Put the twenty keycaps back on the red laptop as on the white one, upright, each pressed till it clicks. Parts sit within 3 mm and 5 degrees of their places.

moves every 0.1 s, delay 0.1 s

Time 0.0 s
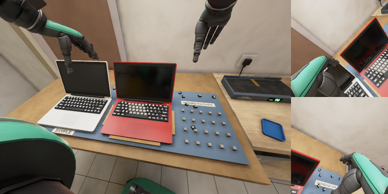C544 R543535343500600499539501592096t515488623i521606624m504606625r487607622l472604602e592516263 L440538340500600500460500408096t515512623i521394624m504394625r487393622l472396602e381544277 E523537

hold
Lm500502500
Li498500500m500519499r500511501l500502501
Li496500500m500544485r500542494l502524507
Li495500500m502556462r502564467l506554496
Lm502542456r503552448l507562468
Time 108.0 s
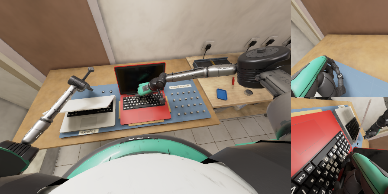C557 R498645347503594534402509484025t516518607i517572603m506544574r490540566l478539560e582549308 L405640357511597520587500450005t518468606i518440609m506455565r490458558l479459552e401585252 E493558

R511484497499501497500 L545489490499490500500
R521482496498503499500i499505504 L546489489500490500500
R537483495497506500500i500499499 L546488488500490500500e522510508
R551484496495509501500i501497498 L546489487500490500500e523509510
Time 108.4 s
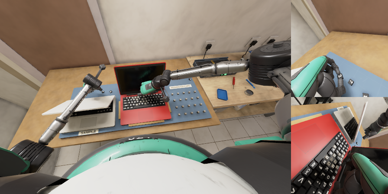C557 R505640344506595532402511486029t516518607i515580610m506544574r490540566l478539560e587545306 L423636352508597521593500463005t518468606i518440609m506455565r490458558l479459552e409590252 E493558

R560486499494512501500 L545489488500490500500
R563489503493513502500 L545491489500490500500
R563493508493513502500 L545492491499490500500
R562496514492514503500i500500499e526496473 L546494491499490500500t499498499i501506497r500499500
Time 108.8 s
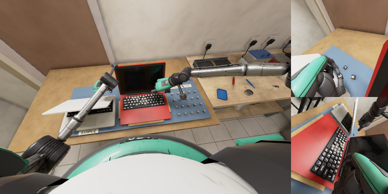C557 R528634344508597523400508502027t516517607i516576608m506544574r490540566l478539560e604540296 L441631347505597522597500477005t518468606i518440609m506455565r490458558l479459552e419594256 E493558

R556500524492515503500 L546497492500490500500
R549504536492516504500 L545501493500489500500
R533511547493516504500 L544507494500489500500e537501513
R512516556493516504500 L543514495500489500500
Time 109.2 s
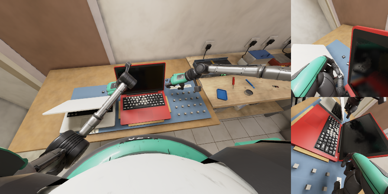C557 R550636355506599510403504522027t516518607i516576607m506544574r490540566l478539560e610541288 L459630344502597522600500492005t518468607i519441608m506455565r490458558l479459552e434596261 E493558

R493519557494514504500 L540520496500490500500
R482519554495513504500e450525533 L536523497500491499500e531494511
R480517546497511503500 L530521497500492499500e521491514
R481514537499509502500 L523517498500493499500e514490514
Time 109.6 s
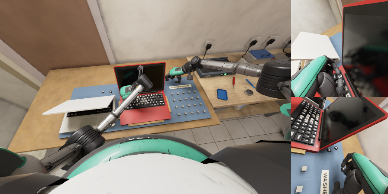C557 R548643376501600501408501540027t516518607i516576607m506544574r490540566l478539560e596551299 L475638342498597523600500506005t518468607i519441608m506455565r490458558l479459552e448595264 E493558

R486511524500506501500 L515511498e509493510
L508505499500498500500e504497505
R497501503 L502500499500500500500
hold
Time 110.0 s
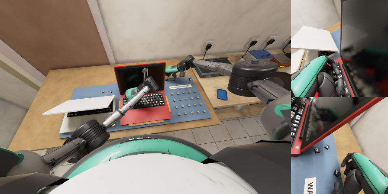C557 R544647384500600500411500546027t516518607i516576607m506544574r490540566l478539560e581557305 L481642341497597523599500511005t518468607i519441608m506455565r490458558l479459552e453592269 E493558

R499499500500500500500
hold
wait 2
L500500500
R499503500t500506500i500495501 L499503500500499500500
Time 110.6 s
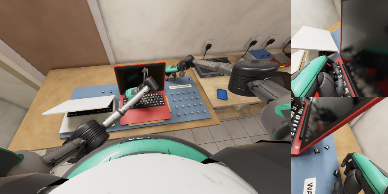C557 R544646385500600500411500546027t516518607i516576607m506544574r490540566l478539560e581557305 L481642341498597522599500510005t518468607i519441608m506455565r490458558l479459552e452592269 E493558

R496508501500499500500t501512500i501489501 L496507500500498500500
R494510501500498500500i501488500 L495509500e496498503
R496509501t500500499i500499499 L497508500e494498504
R499506500t499494500i500498500 L499504500e496498504
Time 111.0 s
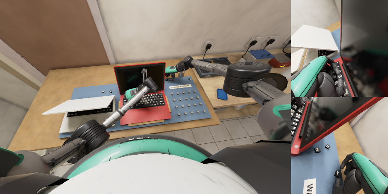C557 R542649385499600500411500545013t517527607i517567608m506544574r490540566l478539560e577559306 L479644341497597522599500512005t518468607i519441608m506455565r490458558l479459552e452592269 E493558

Rt500498500i500498500 L500502499
hold
R501500500t501504500
Rt500505500
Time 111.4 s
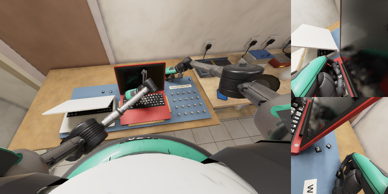C557 R542651385500600500411500545015t517524607i517566608m506544574r490540566l478539560e575561306 L479645341497597522599500512005t518468607i519441608m506455565r490458558l479459552e451591270 E493558

Rt500502499i500498499
Rt500501500i500498500 Li500504498
Rt500503500i500495500 L500500500t500499499i500501499
Rt500504500 Lt500501500i500499500e497498504
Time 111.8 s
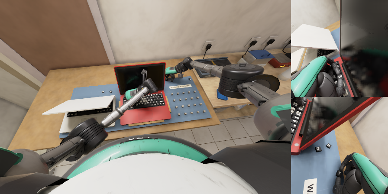C557 R542651385500600500411500545010t517528606i518563607m506544574r490540566l478539560e575561306 L479645341497597522599500512005t518468607i519441608m506455565r490458558l479459552e451591270 E493558

Rt501505500i501495500 Lt500502500i500499500
Ri501495500 L499499500t500503500i500498500e495497505
Rt500501500i500499500 Lt500503500i500497500e496497505
Rt500501498i500498498m500500499r500500499l501500499 Lt499505500i499492500m500500501r500501501l500500501
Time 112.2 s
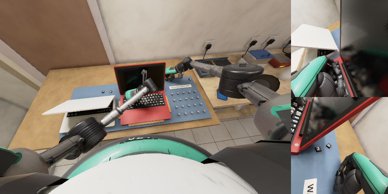C557 R542651385500600500411500545005t518532607i518559609m506544574r490540566l478539560e575561306 L479645341497597522599500512007t518470607i519440608m506455565r490458558l479459552e449591271 E493558

Rt500503497i500497497m500500497r500500497l501500497 Lt499509500i499488500m500501505r500500503l500501502
Re501507497 Lt498511500i498487500m500501507r500500504l500502505
Rt500504499i501494498m500500497r500500497e501510495 Lt499508500m500501507r500500504
Rt500503499i501494498m500500497r500500497l500500498e501511494 Lr500500503l500500503
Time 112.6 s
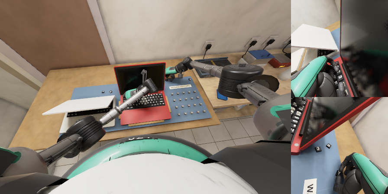C557 R542651385500600500411500545004t518532606i518560608m507544572r490540564l479539557e575562305 L479645341497597522599500512022t516479607i517428608m506457569r490458560l478460554e449590272 E493558

R500500500m500500497l500500498e499509495 Li499498500m500500503l500500502
Rm500500497r500500497l500500498e498510495 Lr500500502
Rm500500497r500500497l500501498e497510495 Lt500500499l501500502
R499501499e496510495
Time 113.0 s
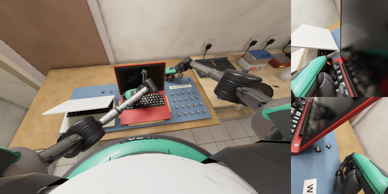C557 R542650385500600500411500545004t518532607i518560608m507544568r490540561l479539555e575566303 L479645341497597522599500512028t516483607i516424608m506457574r490458563l478461558e449590272 E493558

Rm500500497r500501498l500501498e495509495 Lr500501501l501500501
Re495509496
Re494509496 Lr500501501
Rm500501500r499502499l500501499e493509496 Lr500501501
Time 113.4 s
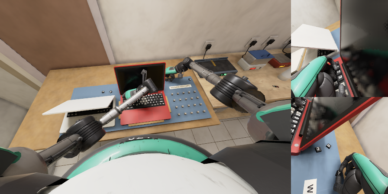C557 R542651385500600500411500545004t518532607i518560608m507544565r490541558l478541553e573569301 L479645341497597522599500512027t516483606i516424608m506457574r490459565l479461559e449590272 E493558

L501499500
Re495505498 L502498501500499499500e497497505
L504496502500499498500e496496507
L507496503500500496500e497496506
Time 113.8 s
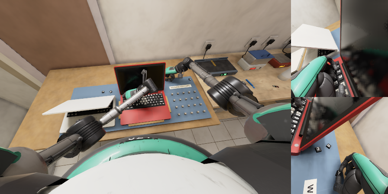C557 R542650385500600500411500545005t518532607i518559608m507545565r490543557l478542552e571572300 L480645341498597522599500512027t516483606i516424608m506457574r490460566l479461559e448590273 E493558

L512496503501500495500e499496505
L514497504501500494500e500496505
R500499499 L513499504501500494500e501497504
R500495499 L510500503500500495500e500497503
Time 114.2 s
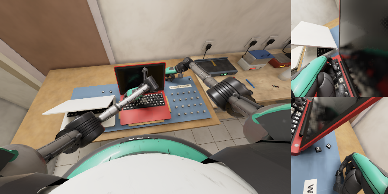C557 R542650385500600500411500545005t518532607i518559608m507545565r490543557l478542552e571572300 L484643342504597523599493513027t516483606i516424608m506457574r490460566l479461559e448588275 E493558

R500492499500502500500 L507501502500500496500e499497503
R501492498500505500500 L503502501e498497503
R503493495500509500500 L500504500e498498502
R505492493500512500500 L500508499e500499501
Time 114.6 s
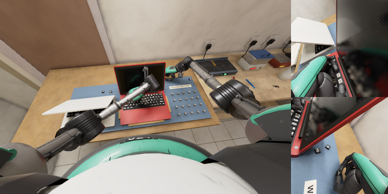C557 R542648385500600500412500548005t518532607i518559608m507545565r490543557l478542552e575574298 L487644343509597523598488513027t516483606i516424608m506457574r490460566l479461559e448587276 E493558

R505491492500514500500 L500513499e501500501
R505491492500515500500 L500518500e500498502
R504493492500515500500 L501520500i499499503e500498502
R504496493500515501500 L501518500i499498506
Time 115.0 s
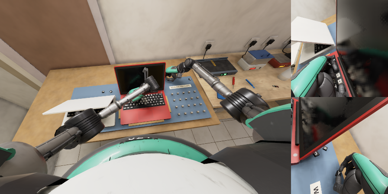C557 R544645382500600500421500561005t518532607i518559609m507545565r490543557l478542552e584577291 L487645344508597524599489513027t516483606i517425604m506457574r490460566l479461559e448586278 E493558

R505498494499515501500 L501511500i499498507
R505499495499515501500 L501497500
R505499495500515500500 L497486499499504498500i498497507
R505500493500515500500 L488482496499512499500i498497505
